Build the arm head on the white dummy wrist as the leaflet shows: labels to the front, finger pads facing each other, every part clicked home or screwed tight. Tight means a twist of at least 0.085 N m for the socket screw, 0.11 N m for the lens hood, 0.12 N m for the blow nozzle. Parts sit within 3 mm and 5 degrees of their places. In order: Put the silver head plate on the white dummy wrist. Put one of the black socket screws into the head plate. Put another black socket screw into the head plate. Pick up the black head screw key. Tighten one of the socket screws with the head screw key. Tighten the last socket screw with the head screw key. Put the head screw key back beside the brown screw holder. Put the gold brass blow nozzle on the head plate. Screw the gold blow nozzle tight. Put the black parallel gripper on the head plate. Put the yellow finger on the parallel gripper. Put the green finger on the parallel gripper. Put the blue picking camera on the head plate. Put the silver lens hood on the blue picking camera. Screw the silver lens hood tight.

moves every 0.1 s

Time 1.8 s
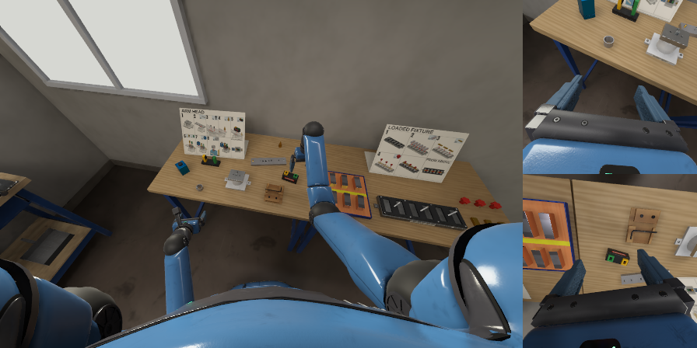C552 R551666385500600500400500494094e552632309 L422691338488564576599504512094e455649218

R500500500500500500488
R498507496499491496500
R495519491498477491500
R493528487497467487500
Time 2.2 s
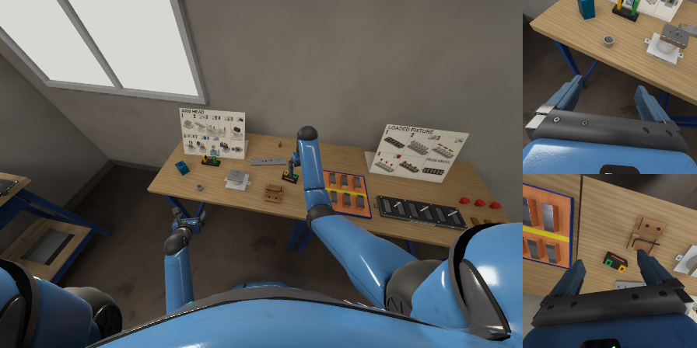C552 R550670383506600499403506477093e550633307 L422691338488564576599504512094e454649218

R492531486496462485500
R492531485494460484500
R493530486492460483500
R493529487491460483500
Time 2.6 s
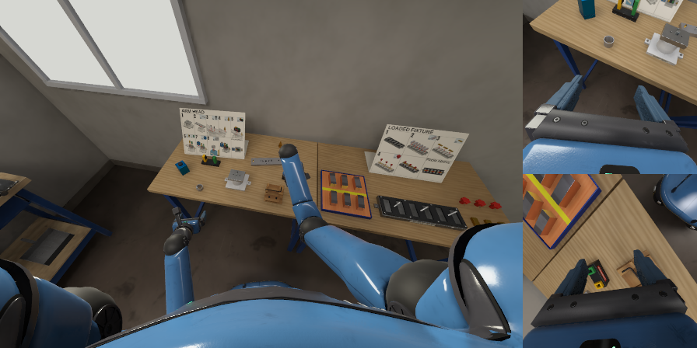C552 R546685377533594502442522421082e544638299 L422691338488564576599504512094e455649218

R493529488490461483500
R493528488489461483500
R493527489488462483500
R493525490487464483500
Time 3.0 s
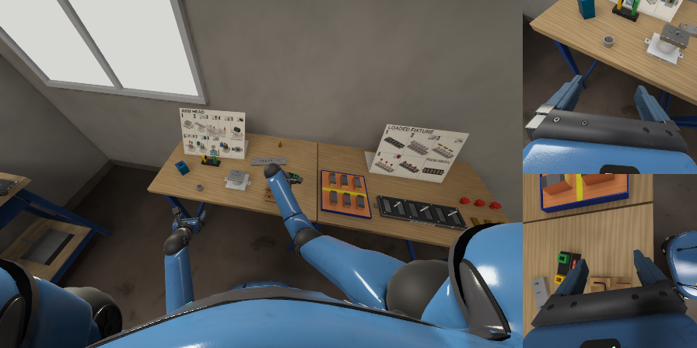C552 R543698372553584511501512401082e540642291 L422691338488564576599504512094e455649218

R493522490487467484500
R495515493491477489500
R498507497497490495500
hold
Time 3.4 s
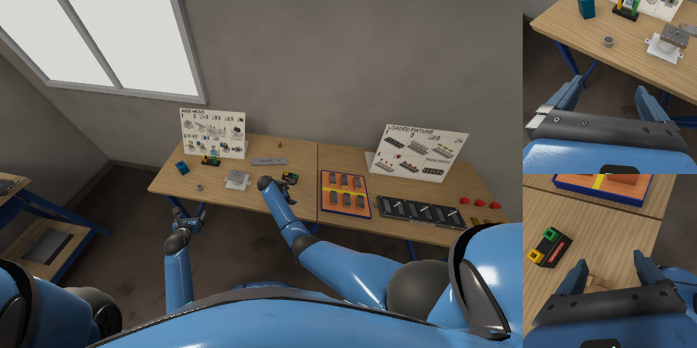C552 R541703369560577519530500404082e538644286 L422691338488564576599504512094e455649218

hold
hold
B501501500
B504503498
B508506496
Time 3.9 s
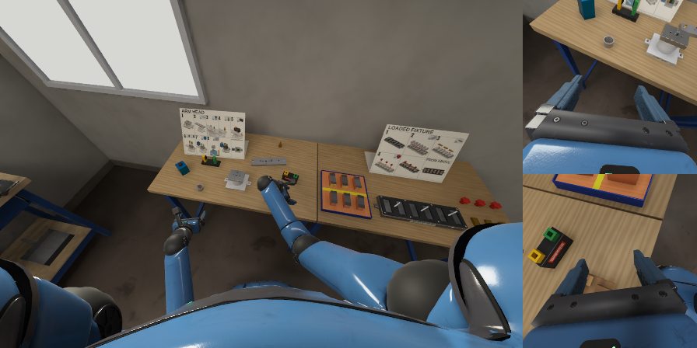C552 R541703370560578519529500404082e537644287 L422691338488564576599504512094e454649218

B512510495
B516513493
B520515491
B523518490
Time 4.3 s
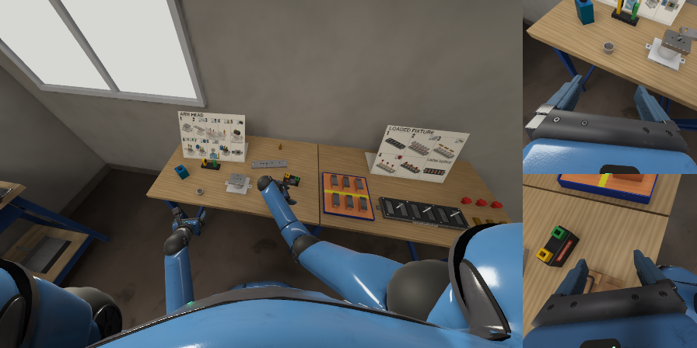C552 R541703370560578519529500404082e538644286 L422691338488564576599504512094e455649218

B526521488
B529523487
B531524486
B534527485
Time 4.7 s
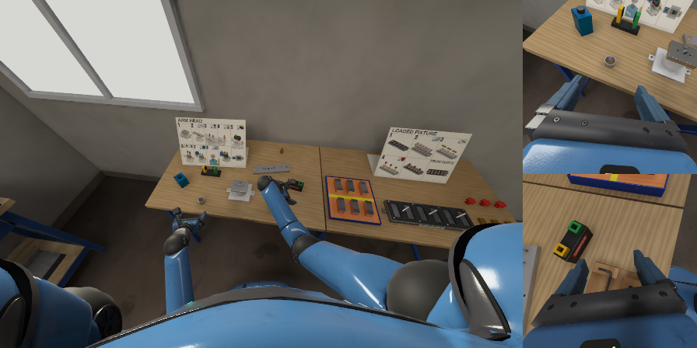C552 R541703370560578519529500404082e538644287 L422691338488564576599504512094e454649218

B536528484
B538529483
B539530482
B540531482
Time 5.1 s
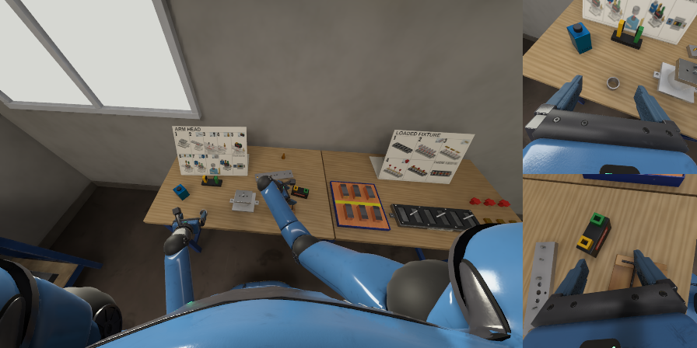C552 R541703369560578519529500404082e538644286 L422691338488564576599504512094e455649218

B540531482
B540531482
B540531482
B539531483
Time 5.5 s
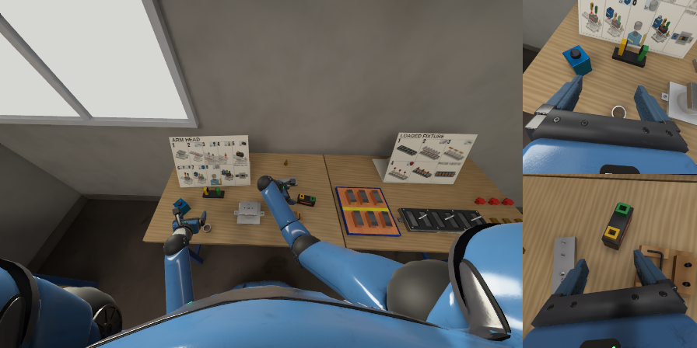C552 R541703369560578519529500404082e538644286 L422691338488564576599504512094e455649218

B538530483
B536528484
B534527484
B532525485
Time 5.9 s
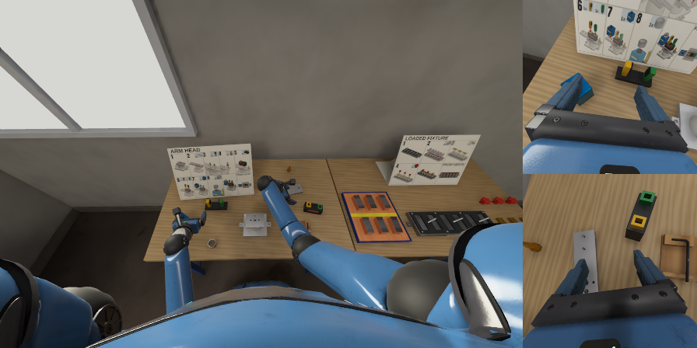C552 R542703369560578518529500404082e538644286 L422691338488564576599504512094e455649217

B530523487
B526521489
B523518490
B520515491
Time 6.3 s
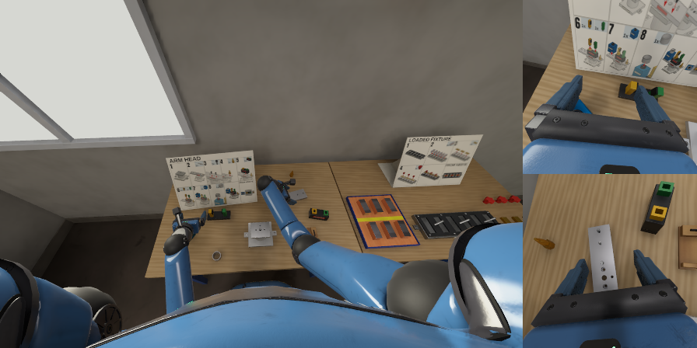C552 R542703369560578518529500404082e538644286 L422691338488564576599504512094e455649217

B516513492
B512510494
B508507496
B504503498
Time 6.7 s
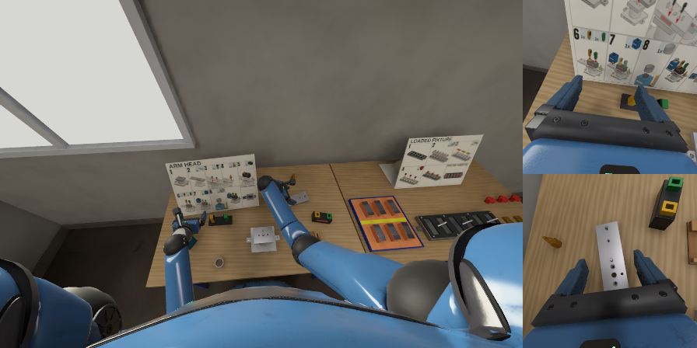C552 R542703369560578518529500404082e538644286 L422691338488564576599504512094e455649218

hold
hold
hold
hold
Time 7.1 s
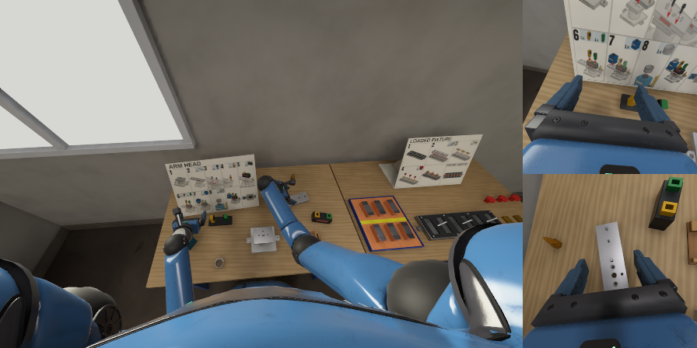C552 R541703369560578519529500404082e538644286 L422691338488564576599504512094e455649218

hold
hold
R497508498
R495516495500499500500
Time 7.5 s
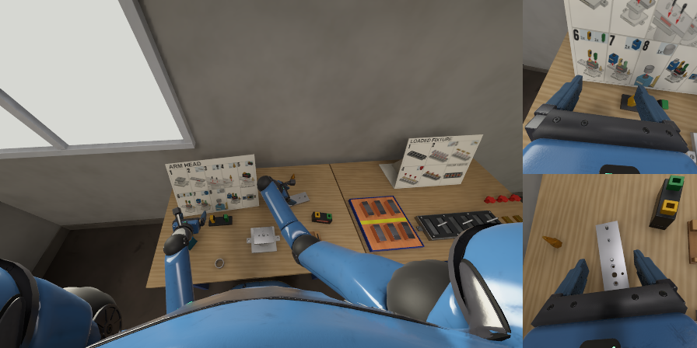C552 R541704369560578519529500404082e538644286 L422691338488564576599504512094e455649218

R496516495
R497512496500499500500
R497507498
R498504499
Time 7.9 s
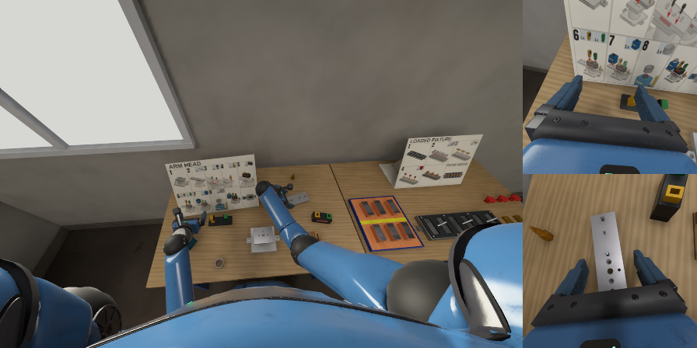C552 R539710367560577519530500405082e537644286 L422691338488564576599504512094e455649218

hold
hold
hold
hold
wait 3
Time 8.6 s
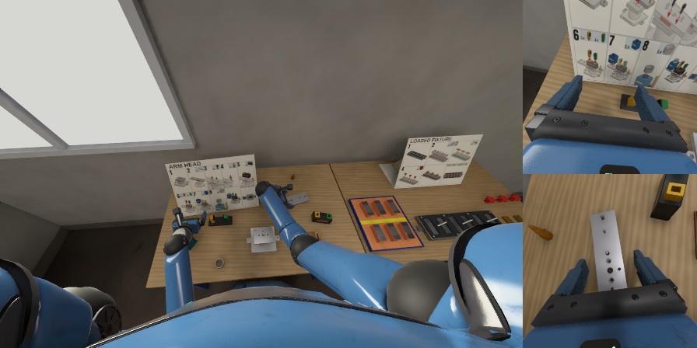C552 R539710367560578519530500405082e537644286 L422691338488564576599504512094e455649218

R502507502
R503515505
R503517504
R501516501
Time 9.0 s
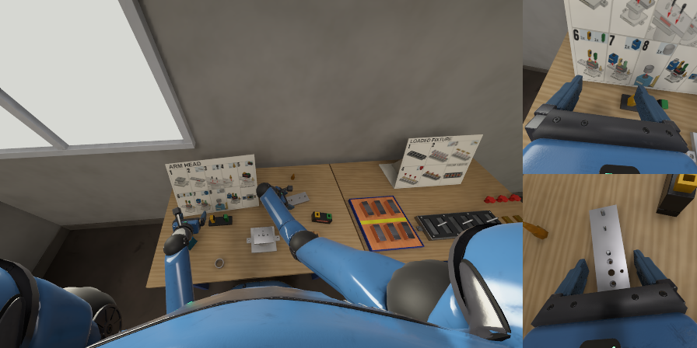C552 R540715369560577519530500405082e536642289 L422691338488564576599504512094e455649218

R500510500
hold
hold
R500500499500500500461
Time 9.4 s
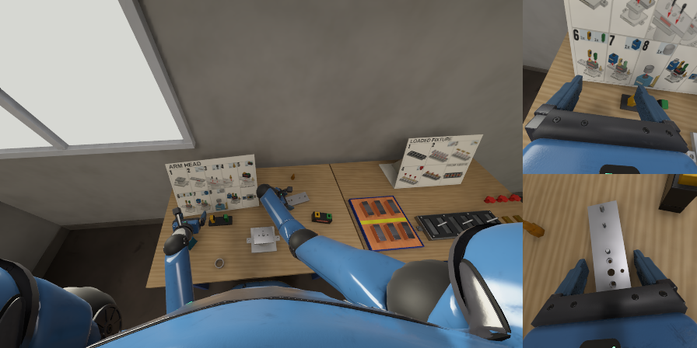C552 R540718369560577519530500405082e535642290 L422691338488564576599504512094e455649218

hold
hold
hold
R500499500
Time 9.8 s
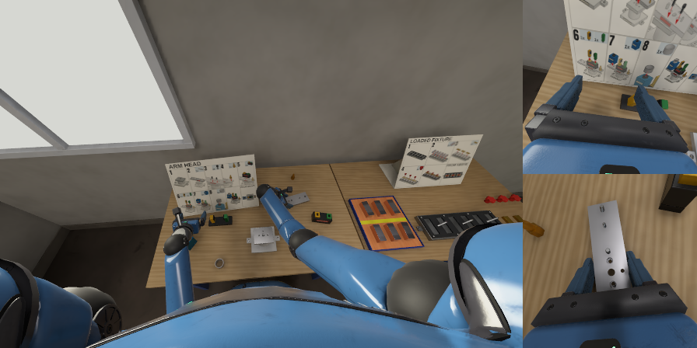C552 R540718369560577519531500405058e535642290 L422691338488564576599504512094e455649218

hold
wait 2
R500494500
R500488500501501501500
R500477503505507504500
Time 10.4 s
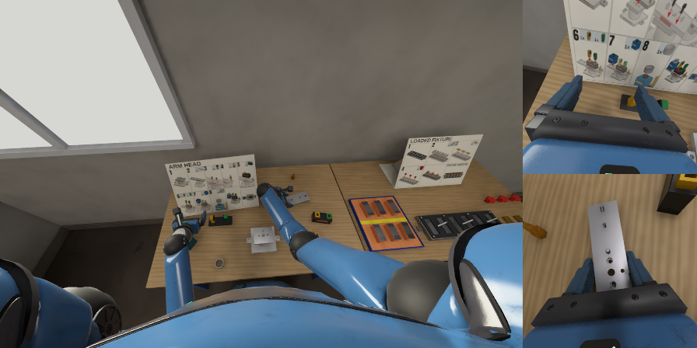C552 R540715369559578519529502404058e536643289 L422691338488564576599504512094e455649217

R500466506510516507500
R501460509516527512500
R501461511521535516500
R500463511522538518500
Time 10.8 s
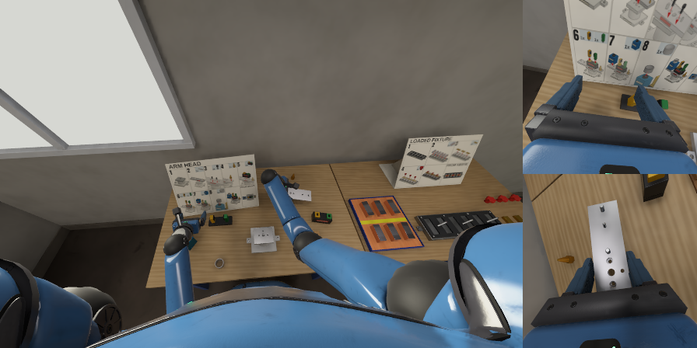C552 R540699373550585516482528406058e539643288 L422691338488564576599504512094e455649218

R498464510522538518500
R496466507521537519500
R494469504520536520500
R493472501518536521500
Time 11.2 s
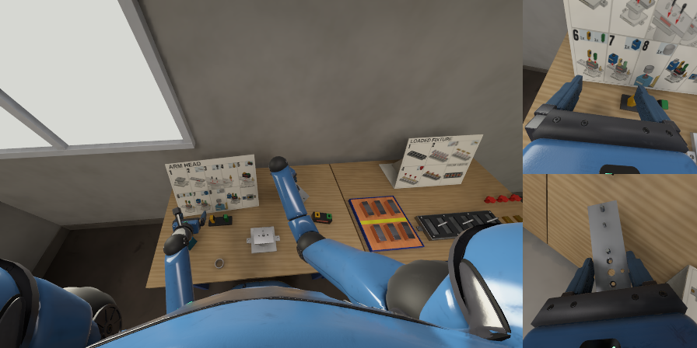C552 R539687375535592519432539437058e542644288 L422691338488564576599504512094e455649217

R490474499516536522500
R488478496514536523500
R485483492512535524500
R482487487509534525500
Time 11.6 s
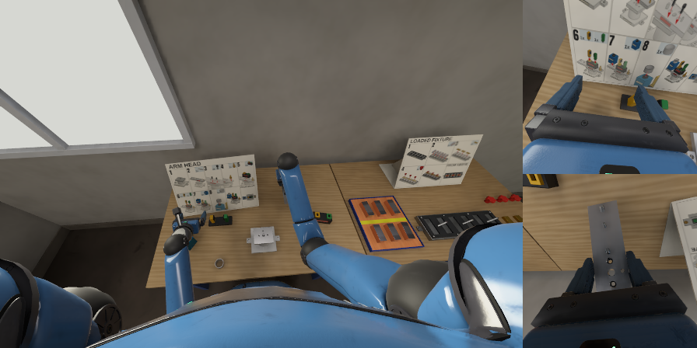C552 R532677373510596528401511498058e545646284 L422691338488564576599504512094e455649217

R480491483506533526500
R478496478502532526500
R476501473498530526500
R474505468493529526500
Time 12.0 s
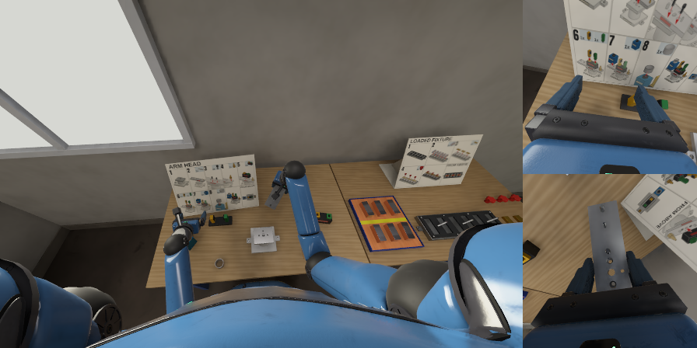C552 R522677363485595529414473544058e548650275 L422691338488564576599504512094e455649218

R473509464490527526500
R474512460486525524500
R475514455483524522500
R476515453480522520500
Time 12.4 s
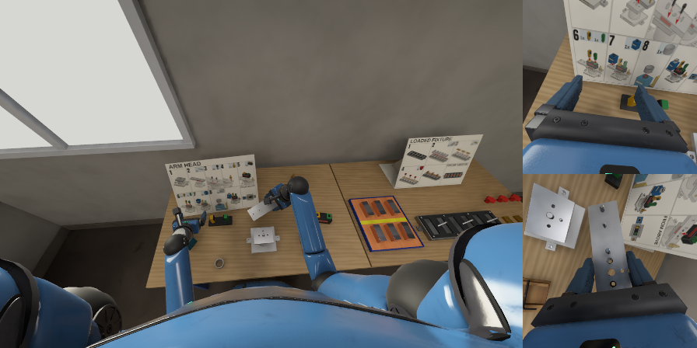C552 R511682345461590519451463579058e551653261 L422691338488564576599504512094e455649218

R478515452479519518500
R481515451478518515500
R482514451476517514500
R484514453477515513500
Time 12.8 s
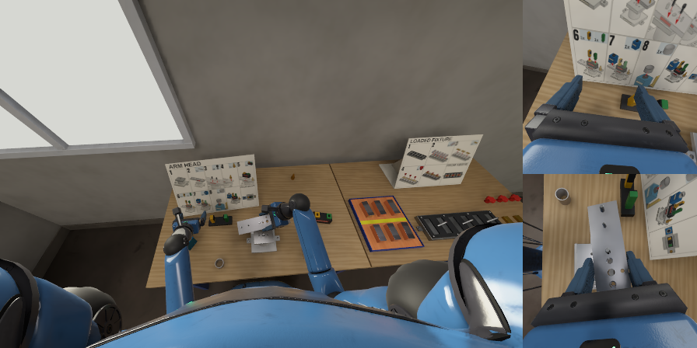C552 R503688327445584504479482596058e554653248 L422691338488564576599504512094e455649218

R487515459479512511500
R493515475487507506500
R498515490
R500511498
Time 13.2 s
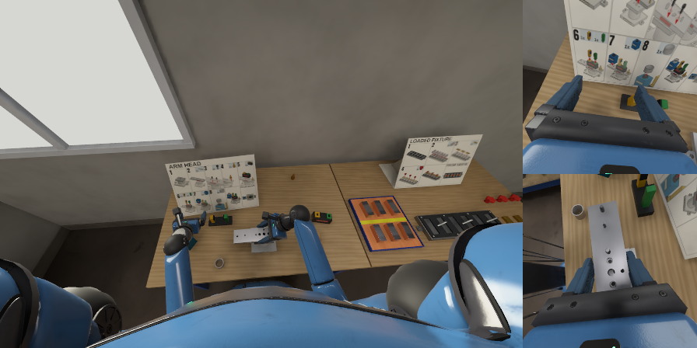C552 R499695316437578495492500600058e556653241 L422691338488564576599504512094e455649218

R500506499
R500501500
R500500499
hold
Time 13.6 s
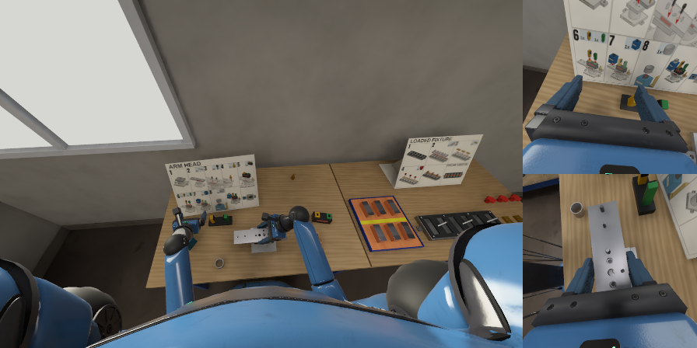C552 R499697315437578495492500600058e556653241 L422691338488564576599504512094e455649218

R501499500500500501500
hold
hold
hold
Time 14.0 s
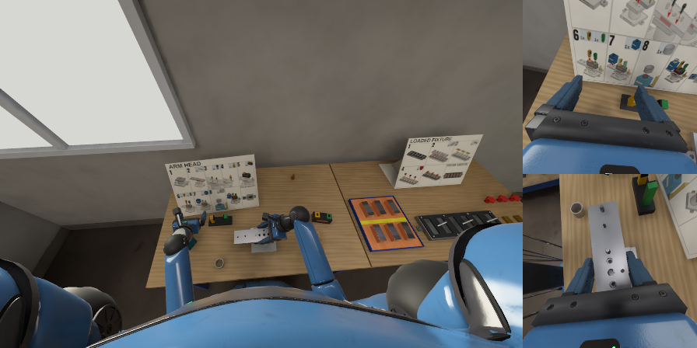C552 R499697315437577495492500600058e556653241 L422691338488564576599504512094e455649218

R499499503499501500500
R498500505
R498500504500501501500
R499500501
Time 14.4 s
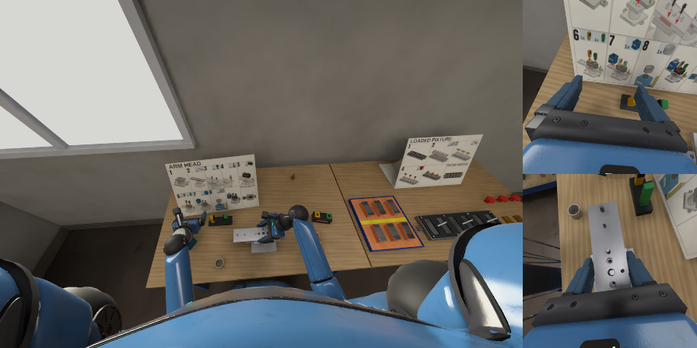C552 R499698317436577495493500600058e556653242 L422691338488564576599504512094e455649218

R500502500
R501505499
R501506499
R501505500
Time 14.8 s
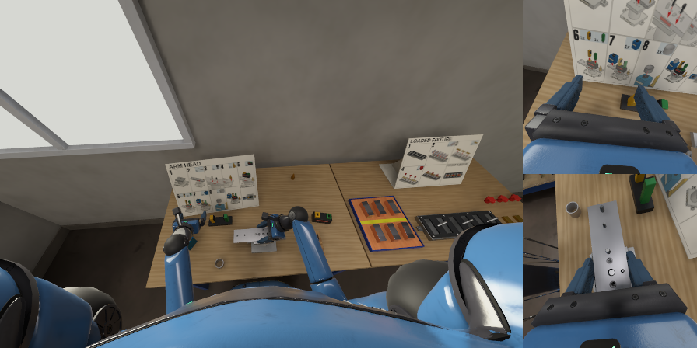C552 R499700317436577495493500600058e556653242 L422691338488564576599504512094e455649218

R501502500
hold
hold
R500501500500500499514
hold
